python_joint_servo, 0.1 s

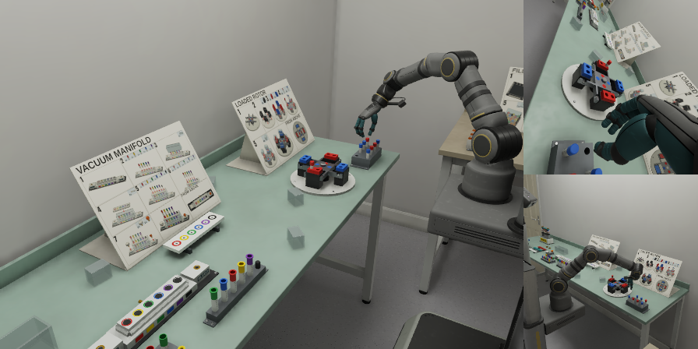R joints 38 39 1 78 41 68 -106, 504 -195 937, 1 1 -100, 62 78 1, 21, tips 13 23 104, 20 56 105, 5 57 105. Torso joints 532. Base. Camera 2 1340 1523, 48 -76 -43, -85 -53 -1
arm.servo_j([0.655, 0.682, 0.024, 1.362, 0.708, 1.180, -1.842])
arm.gripper.move(0.021)
arm.move_thumb(0.013, 0.023, 0.104)
arm.move_index(0.020, 0.056, 0.105)
arm.move_middle(0.005, 0.057, 0.105)
torso.move(0.532)
base.move(0.000, 0.000, 0.000)

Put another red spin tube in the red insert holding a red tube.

arm.servo_j([0.719, 0.752, 0.003, 1.375, 0.742, 1.105, -1.892])
arm.move_middle(0.005, 0.056, 0.105)
